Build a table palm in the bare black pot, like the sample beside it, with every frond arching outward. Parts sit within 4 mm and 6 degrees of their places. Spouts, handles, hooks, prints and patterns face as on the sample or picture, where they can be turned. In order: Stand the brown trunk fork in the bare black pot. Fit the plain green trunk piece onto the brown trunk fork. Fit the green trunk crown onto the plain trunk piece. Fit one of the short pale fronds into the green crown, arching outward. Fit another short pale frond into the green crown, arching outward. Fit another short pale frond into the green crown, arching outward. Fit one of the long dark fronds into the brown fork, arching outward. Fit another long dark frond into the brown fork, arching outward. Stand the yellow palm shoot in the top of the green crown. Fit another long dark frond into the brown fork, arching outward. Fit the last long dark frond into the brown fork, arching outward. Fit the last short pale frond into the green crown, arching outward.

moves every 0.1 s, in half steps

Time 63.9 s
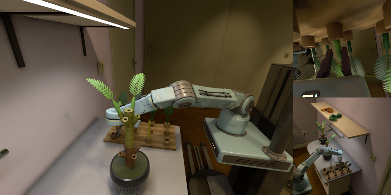C523 R483616431538561570412501547023e537551386

hold
hold
R500500500500500500477
hold
hold
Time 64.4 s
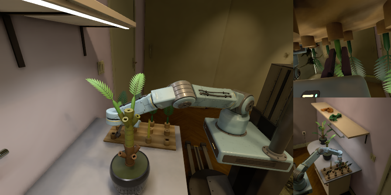C523 R483616431538561570412501547012e537551386

hold
hold
hold
R500492500
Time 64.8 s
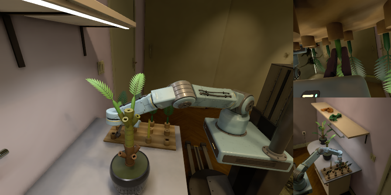C523 R483616431538561570412501547011e537551386

R500476500
R501460502
R503448501497498499500
R513440501491486495500
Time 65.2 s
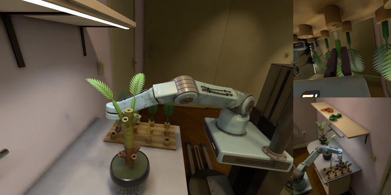C523 R484607432537562569411502546011e539546386

R533432498481470490500
R547428494471458486500
R554428494466452483500
R553430492466450483500
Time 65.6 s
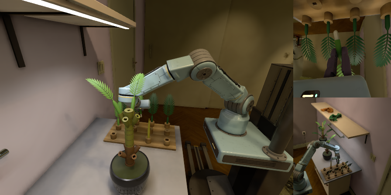C523 R494592431522573564403519513011e552520386

R555430487466450483500
R554436479468450485500
R553440471468448485500
R551442461469446486500
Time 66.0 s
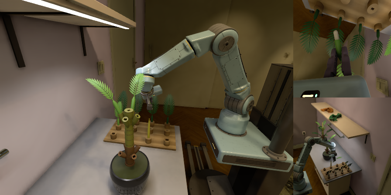C523 R506578425509586551409528469011e570497395

R551446454471446486500
R552452445473446487500
R551456437473446487500
R551458426474444489500
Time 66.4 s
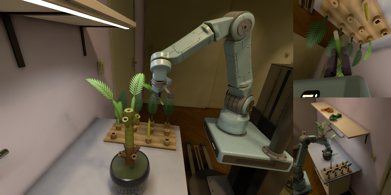C523 R517568413500594534433525430011e587484404

R550464418475444491500
R550468408475444491500
R548472404475444491500
R545474401476442492500
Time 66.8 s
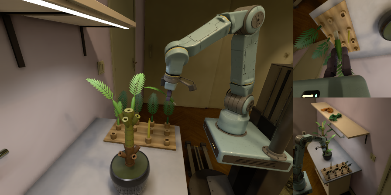C523 R528561393496599515470513406011e599478410

R543472402476442494500
R533470399478442498500
R523468399479442502500
R504468402481440507500
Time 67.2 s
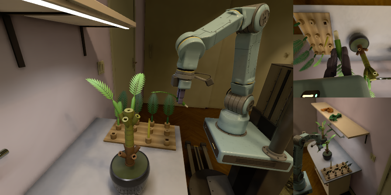C523 R534555371494600497514497401011e604477410

R488466408484440513500
R470464413488442520500
R453462418491444525500
R434460420493446531500
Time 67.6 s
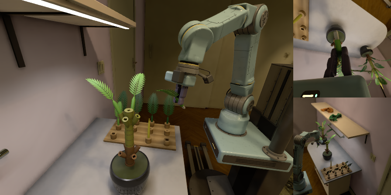C523 R526547353484597484555495417011e601478407

R421462430494450534500
R415462437494454534500
R417464442494458534500
R432472453495466530500
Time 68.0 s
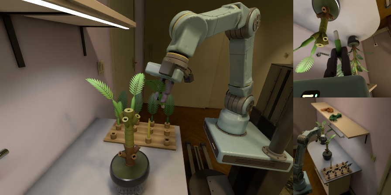C523 R510539339468590472580509440011e592482402

R450480466495476521500
R469488482496486512500
R486494492
hold
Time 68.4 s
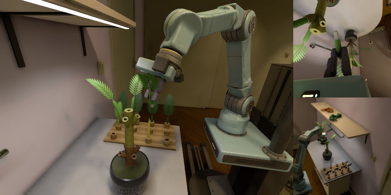C523 R504536335464587467584515447011e588485401

R498502501
hold
hold
R487504499
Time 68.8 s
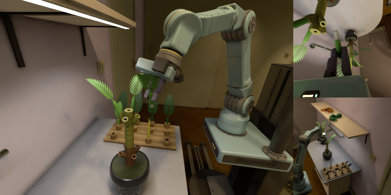C523 R504537335464587467584515447011e587485401

R470510495
R453516490
R444516490
R439518487
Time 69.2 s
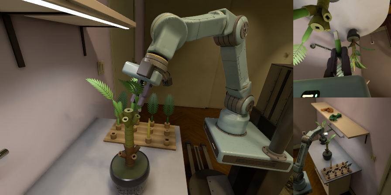C523 R493540333464587467584515447011e580490398

R442520488
R453518490499502503500
R467516498
R484516502
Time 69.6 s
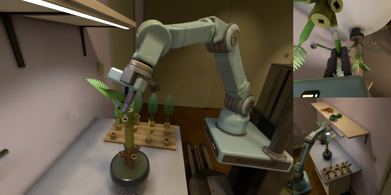C523 R484544332463587467583515447011e571496394

R496516506
R503514507
R503512507
R500512506
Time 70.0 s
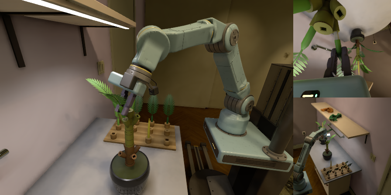C523 R484547333463587467583515446011e571496395

R502512506502500499500
hold
R500504500
hold
hold
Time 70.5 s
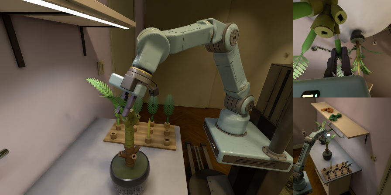C523 R485548334463587468583516447011e571496395

R501508502
R502512506
R501516508498500501500
R501514508
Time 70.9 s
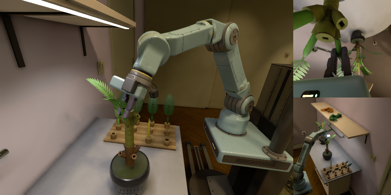C523 R485550335462587467583516447011e571495396

R501510504
R501506502
hold
hold
R499504498502498499500
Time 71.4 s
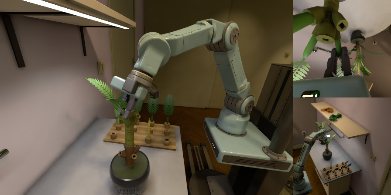C523 R485550335462586467583516447011e572495397

R499502498504498499500
R499502498
hold
hold
R500502500500500500512
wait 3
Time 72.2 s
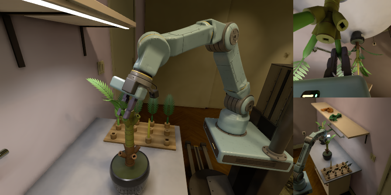C523 R485550335463587468584516448011e571495396

hold
hold
hold
hold
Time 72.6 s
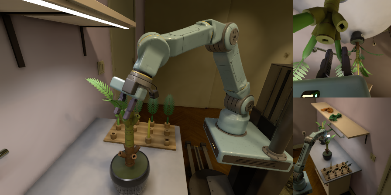C523 R485551335463587468584516448023e571495396

R502496499
R506490500
R515478505
R522462513
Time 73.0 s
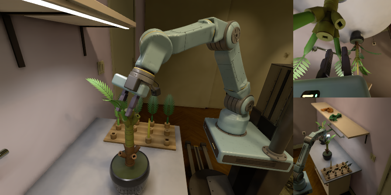C523 R487547336463587468584516448023e573494397

R535450523498508494500e539472513
R554444535492520484500
R571446543487534473500
R577450554485544467500
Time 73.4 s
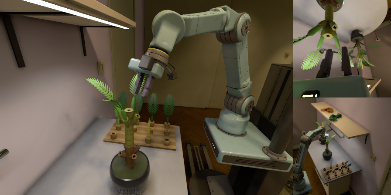C523 R500536344469590468573501432023e583487402

R576460558482548464500
R569468572479550463500
R551484585480550465500
R532502599479548469500
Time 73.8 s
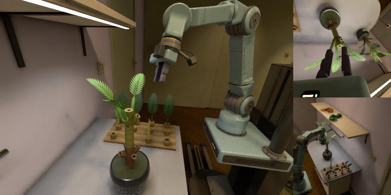C523 R513530360480591464541474413023e596479411

R514518606480544476500
R498528610481538479500
R487532604485534482500
R485536605485534484500
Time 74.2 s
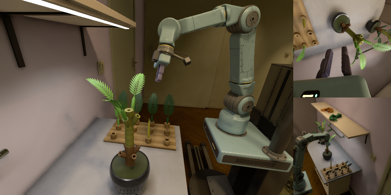C523 R512536383481588457510458410023e601477419

R485536605485534484500
R485536605485534484500
R484536603485532484500
R487534604486532486500
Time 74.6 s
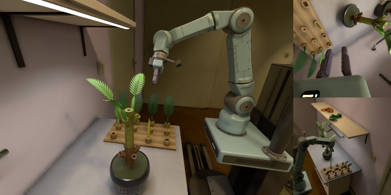C523 R509544405480585452483448416023e598478424

R485536605486534486500
R485536605485534484500
R483536605485534484500
R484534603484534487500
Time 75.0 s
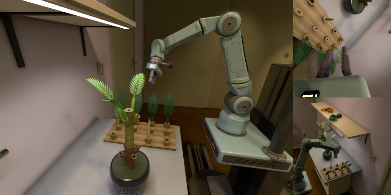C523 R506552428476582448457443430023e592480430

R487536604484534487500
R485536605485534484500
R483536603485532484500e450528537
R484538603483534485500
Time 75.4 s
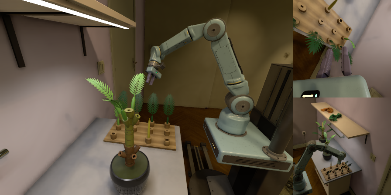C523 R503559450472579445435442451023e582485438

R487546599479534480500
R493558591473534476500
R497572570465532471500
R506582547457528467500
